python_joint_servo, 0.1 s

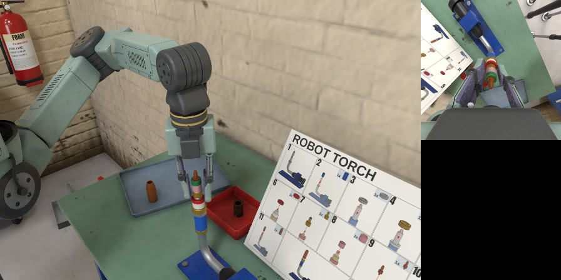R joints -12 113 69 119 60 95 -147, 437 -307 234, 0 0 -100, -55 84 0, 26. Torso joints 618. Base. Camera -3 -650 673, 71 49 -51, 53 -84 -7
arm.servo_j([-0.205, 1.979, 1.208, 2.086, 1.041, 1.656, -2.560])
arm.gripper.move(0.026)
torso.move(0.618)
base.move(0.000, 0.000, 0.000)

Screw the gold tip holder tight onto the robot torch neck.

arm.servo_j([-0.228, 2.029, 1.232, 2.086, 1.013, 1.610, -2.791])
arm.gripper.move(0.009)
